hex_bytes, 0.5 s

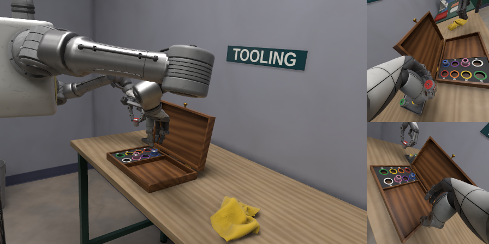R -81 360 1040, 0 100 0, 38 0 93, 46, tips 13 19 134, 25 82 136, 6 82 135, -10 44 71. L -209 381 1426, -3 99 -14, -96 1 27, 24, tips 15 -30 134, 26 -70 135, 7 -70 135, -11 -46 60. Base. Camera 534, 2 26 97, 100 -7 0

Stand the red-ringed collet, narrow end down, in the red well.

7F87FB8028008008008D5800800800800800800800800800800800800B0E4709CD8097F97B8E9D800800800800800800800800800800800800800800800
